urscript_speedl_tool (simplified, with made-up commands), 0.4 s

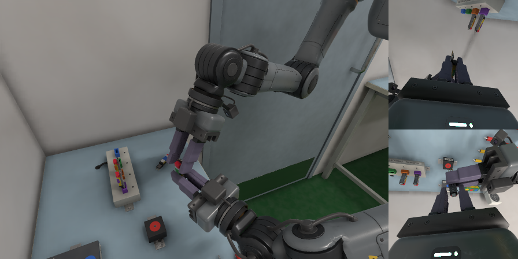R -24 336 323, -34 87 -35, 70 -1 -71, 29. L -23 374 323, -71 0 71, -70 12 -70, 14. Base. Camera 547, 1 61 79, 100 -2 0

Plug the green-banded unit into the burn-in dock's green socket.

right: speedl(in_tool([0.000, 0.000, 0.000, 0.00, 0.00, 0.00]), a=5)
right: rq_move(255)
left: speedl(in_tool([0.000, 0.001, 0.000, 0.00, 0.00, -0.02]), a=5)
left: rq_move(230)
set_base([0.000, 0.000, 0.000])
